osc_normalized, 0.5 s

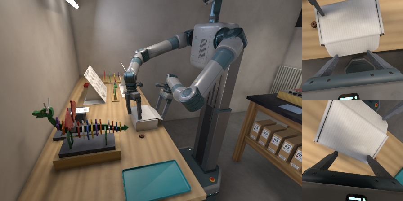R 610 71 958, -7 12 -99, -37 92 14, 120. L 414 45 939, 27 1 -96, 0 -100 -1, 116. Base. Camera 786 983 1478, -28 -87 -40, -96 29 4

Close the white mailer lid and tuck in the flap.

[0.000, -0.001, 0.012, 0.060, -0.002, -0.012, -0.87, 0.099, -0.002, -0.100, 0.003, 0.109, 0.001, -0.81, 0.000, 0.000, 0.000]
